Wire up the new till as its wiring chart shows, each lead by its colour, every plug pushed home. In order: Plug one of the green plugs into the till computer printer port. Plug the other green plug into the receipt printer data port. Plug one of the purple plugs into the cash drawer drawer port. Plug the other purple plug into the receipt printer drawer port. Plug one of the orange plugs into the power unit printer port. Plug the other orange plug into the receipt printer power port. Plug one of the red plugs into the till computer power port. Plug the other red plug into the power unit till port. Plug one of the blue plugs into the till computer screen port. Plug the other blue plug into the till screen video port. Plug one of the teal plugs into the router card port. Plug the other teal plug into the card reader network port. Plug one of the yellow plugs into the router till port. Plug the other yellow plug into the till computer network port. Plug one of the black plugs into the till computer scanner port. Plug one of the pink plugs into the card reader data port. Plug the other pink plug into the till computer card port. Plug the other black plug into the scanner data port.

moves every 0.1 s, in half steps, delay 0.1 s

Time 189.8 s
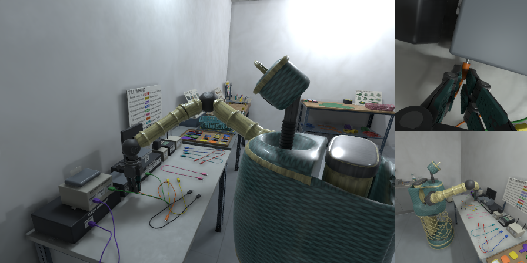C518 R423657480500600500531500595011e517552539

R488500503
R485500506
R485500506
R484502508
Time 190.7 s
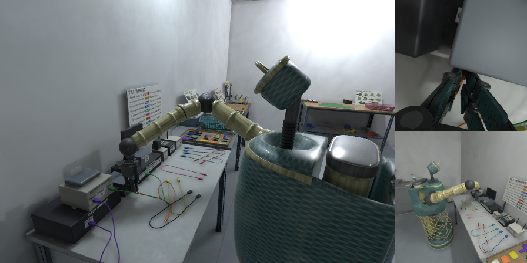C518 R420657481501600500531500595011e515553538

R499502502
R500500500
R502500501
hold
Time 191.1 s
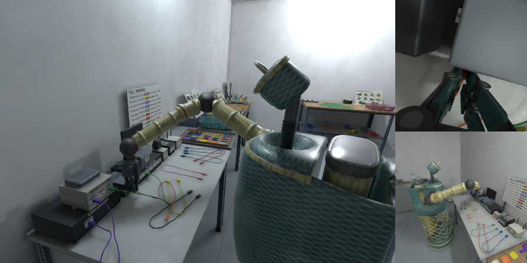C518 R420657481500600500531500595011e515552538

hold
R502500501500500500514
hold
hold
hold
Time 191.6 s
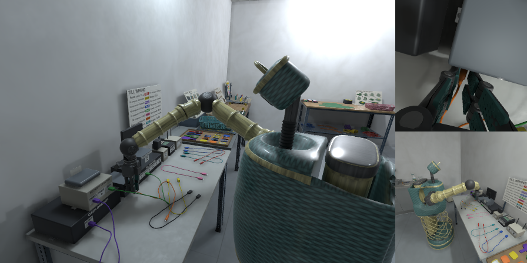C518 R420657481499600500531500595025e516552538

R502492497
R508476496e509492504
R520454490500494500505e520478507
R536432479500486500500e530460507
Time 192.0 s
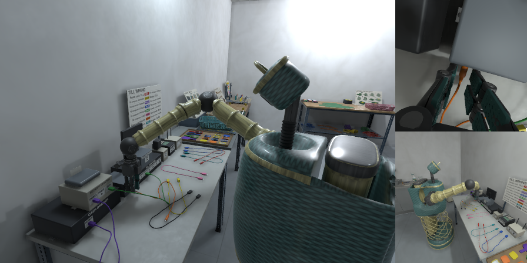C518 R421654480499600500531500595025e517551538

R549416469500478500511e537452508
R555412464501470498500e541454509
R560422460500456497504e537464511
R562440454500442497500e532478514
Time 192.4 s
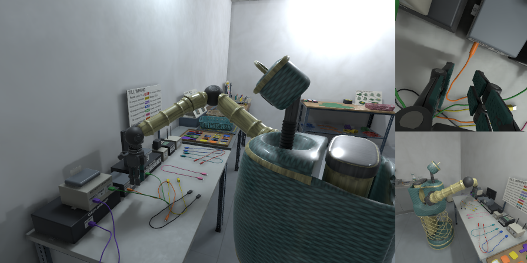C518 R430638475499600501516500599036e524542540

R559460455500434497500e522492517
R553484457500430497500e511508516
R547496461500428497500e504516515
R546502459500426497500e499520514
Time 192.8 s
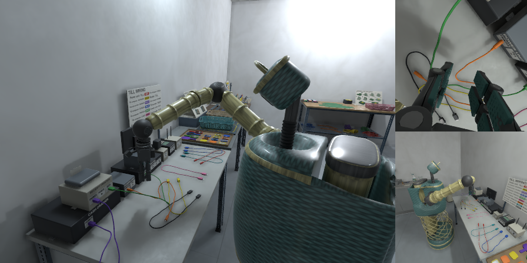C518 R443628466499600500469499595040e530539543

R546500459500428497500e499516512
R546502459500428497500e497518510
R547510458500430500500e493524510
R551528459500432500500e488528509
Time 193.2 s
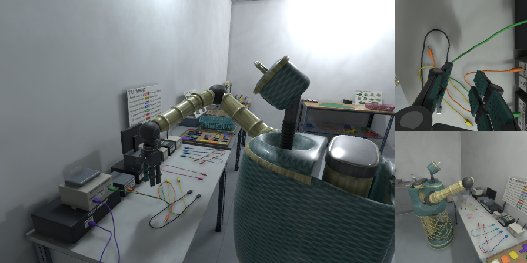C518 R453628457500600500424500565040e530543546

R553548457500442497500e481534506
R550570457500456497500e473538499
R541584466500470500500e471538495
R534586475500482500500e472538497
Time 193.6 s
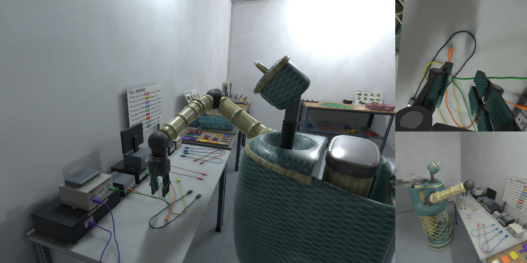C518 R464638448500600500404500527040e525550546

R524574485498490499500e477536497
R512554491e484528498
R504532495500498500500e490516497
R501512498
